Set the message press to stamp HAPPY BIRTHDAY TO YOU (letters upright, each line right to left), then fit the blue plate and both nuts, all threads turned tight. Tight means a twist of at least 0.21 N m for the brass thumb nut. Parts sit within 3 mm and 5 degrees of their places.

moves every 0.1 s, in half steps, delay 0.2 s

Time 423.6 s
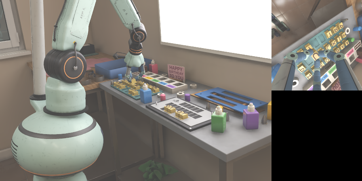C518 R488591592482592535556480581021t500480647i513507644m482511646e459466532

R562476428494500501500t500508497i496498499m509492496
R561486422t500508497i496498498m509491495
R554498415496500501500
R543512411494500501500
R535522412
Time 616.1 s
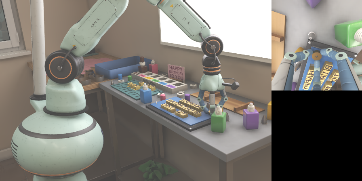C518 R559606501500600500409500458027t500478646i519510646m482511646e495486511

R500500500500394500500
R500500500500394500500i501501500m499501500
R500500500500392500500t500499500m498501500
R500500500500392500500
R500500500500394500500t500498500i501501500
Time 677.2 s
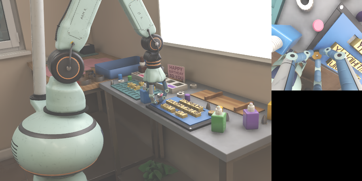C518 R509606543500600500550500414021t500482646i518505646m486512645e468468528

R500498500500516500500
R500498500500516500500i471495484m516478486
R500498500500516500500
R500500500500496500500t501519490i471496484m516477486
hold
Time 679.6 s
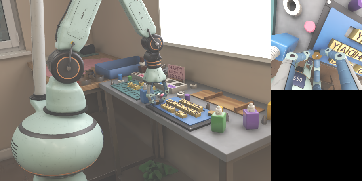C518 R509606543500600500537500407024t500480646i518508646m483511646e468468528

hold
Rt500499500i502502500m498501500
Rt500498500m498501500
R500494500i502501500
R500476500t500498501i501501501m498501501
R500456500i501501501
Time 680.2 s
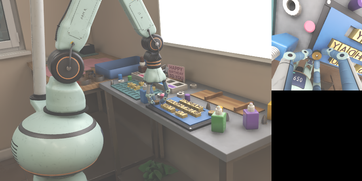C518 R509606543500600500536500407033t500476646i521512646m479512646e468468528

R500438498
R503428493t500490500i508505500m491505500
R509426480t500483500i515509500m485508500
R514432463
R519440448
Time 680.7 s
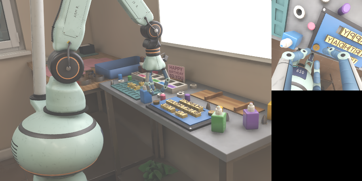C518 R510589541500600500536500407051t500465647i529516647m471517647e455462522

R521450445
R517464458t500499500
R511478474
R506490487
hold
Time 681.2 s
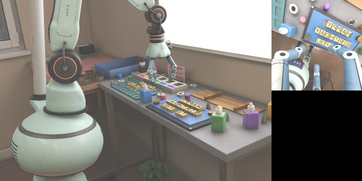C518 R514577529500600501536501407069t500457647i537521647m463521647e448459518

hold
R500500502
hold
hold
R500502502
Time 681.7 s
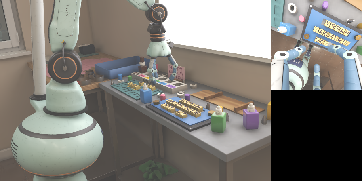C518 R515577529500600500536500407069t500457647i537521647m463521647e448459518

hold
hold
hold
hold
hold
hold
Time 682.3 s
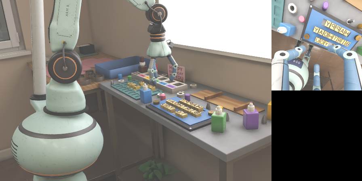C518 R515577529500600500536500407069t500457647i537521647m463521647e448460518

hold
hold
hold
hold
hold
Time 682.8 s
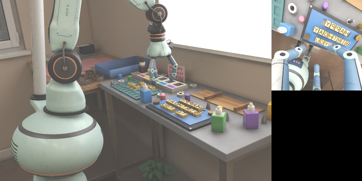C518 R515577529500600500536500407069t500457647i537521647m463521647e448460518

done
